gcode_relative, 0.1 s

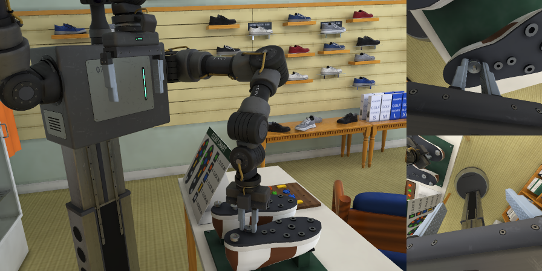R 366 -125 1355, 0 0 -100, 0 -100 0, 110. L 491 108 953, 0 0 -100, 96 27 0, 23. Base. Camera 908 -529 1442, -64 72 -28, 76 65 -5

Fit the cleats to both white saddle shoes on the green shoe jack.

T2 G91 G1 X0.0 Y0.0 Z0.0 A0.0 B0.0 C-11.2 S0.4
